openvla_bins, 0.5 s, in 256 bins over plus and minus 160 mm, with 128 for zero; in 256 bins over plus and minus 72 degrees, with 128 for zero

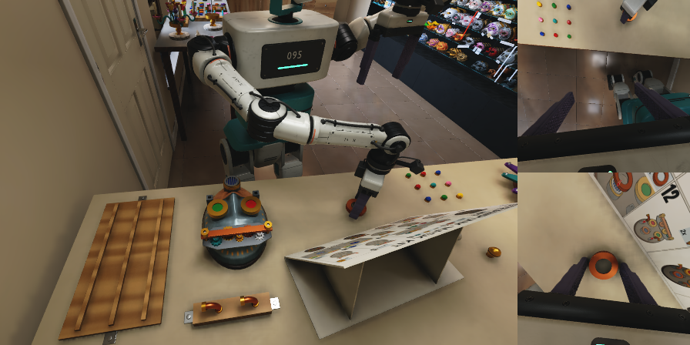R 306 103 756, -4 71 70, -47 61 -64, 70. L 366 -290 734, -4 71 70, -93 24 -29, 128. Base. Camera 610, 4 -71 -70

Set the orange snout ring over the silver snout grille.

128 128 128 128 129 129 106 128 128 128 128 128 128 255 128 128 128
